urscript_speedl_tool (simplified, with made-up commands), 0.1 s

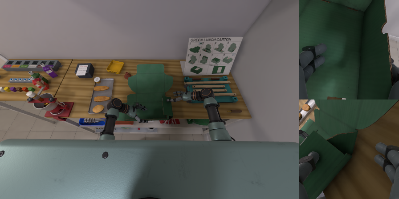R 168 684 389, -76 59 28, 58 42 70, 98, tips 0 -62 145, 12 53 147, -12 53 147. L -33 726 261, 75 66 -2, 13 -18 -98, 83, tips 0 51 145, 12 -46 147, -12 -51 146. Base. Head 1 62. Camera 760, 0 88 47, 100 0 0

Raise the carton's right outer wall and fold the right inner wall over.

right: speedl(in_tool([0.032, -0.009, 0.063, 0.40, -0.02, 0.19]), a=5)
right: rq_move(50)
right: set_thumb([0.000, -0.021, -0.005])
right: set_index([0.000, 0.032, 0.000])
right: set_middle([0.000, 0.032, 0.000])
left: speedl(in_tool([0.010, -0.006, -0.011, -0.20, -0.05, -0.21]), a=5)
left: rq_move(92)
left: set_thumb([0.000, 0.000, 0.000])
left: set_index([0.000, 0.000, 0.000])
left: set_middle([0.000, 0.000, 0.000])
set_base([0.000, 0.000, 0.00])
set_head([0.00, 0.00])
